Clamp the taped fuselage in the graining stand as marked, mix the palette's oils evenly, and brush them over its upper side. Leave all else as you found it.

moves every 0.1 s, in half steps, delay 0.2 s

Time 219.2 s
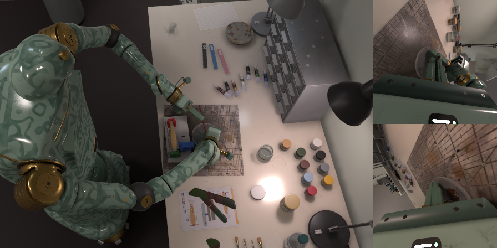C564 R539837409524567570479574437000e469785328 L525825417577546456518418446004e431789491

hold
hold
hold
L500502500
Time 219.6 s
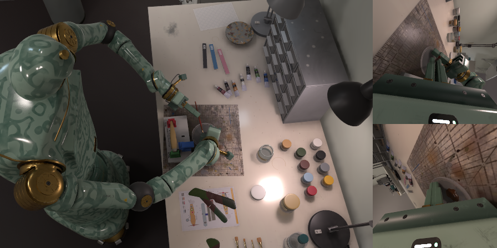C564 R539837409524567570479574436000e469785328 L520825420577546456518418446004e427788495

hold
L500502496
L494502484
L493502472
L517502472
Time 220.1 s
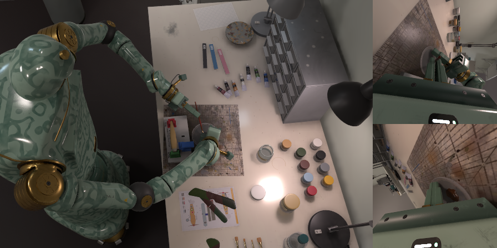C564 R539837409524567570479574436000e469785328 L520825420577546456518418446004e427788494

L542502485
L531502525502502500500
L498502562502500498500
L467502547
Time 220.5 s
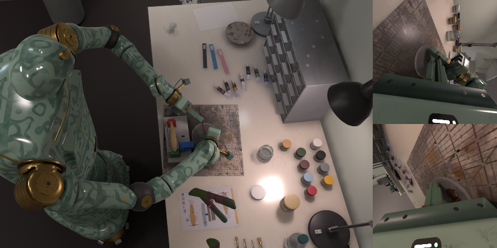C564 R539837409524567570479574437000e469785328 L524825416577546455518418446004e430790490

L460500501502500500500e472500513
L491502458e510516482
L529502441
L545500473
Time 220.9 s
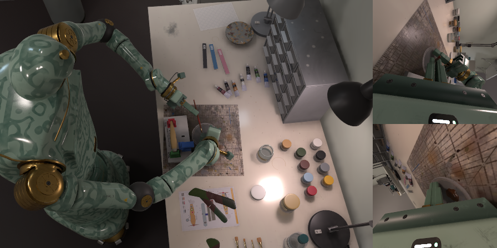C564 R539837409524567570479574436000e469785328 L518825421578545456517418445004e425787496

L539500521
L507502556
L477502559
L468500513
